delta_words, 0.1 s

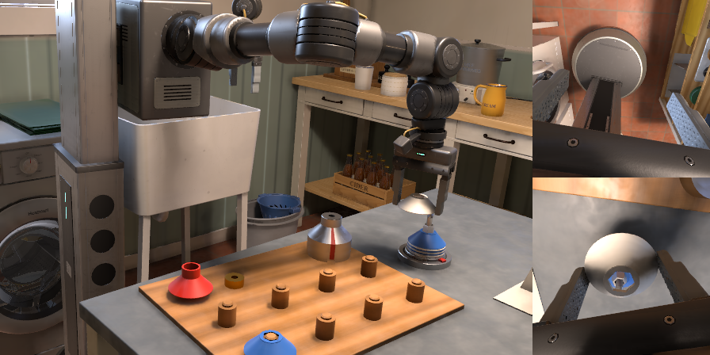R 325 400 1138, 0 100 0, -84 0 54, 77. L -47 273 1686, 0 100 0, 53 0 -85, 110. Base. Camera 536, 2 30 95, 100 -6 0

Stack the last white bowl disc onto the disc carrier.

R right 20 up 3 away 17 cw 1 close 6 L away 1 tipaway 0 B500500500
